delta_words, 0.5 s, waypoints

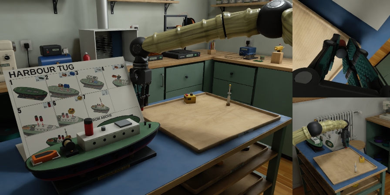R -26 343 976, -1 100 -1, -79 0 62, 18. Camera 407, 0 31 95, 100 1 0

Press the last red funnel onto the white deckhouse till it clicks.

R right 15 up 107 near 30 cw 2 close 17
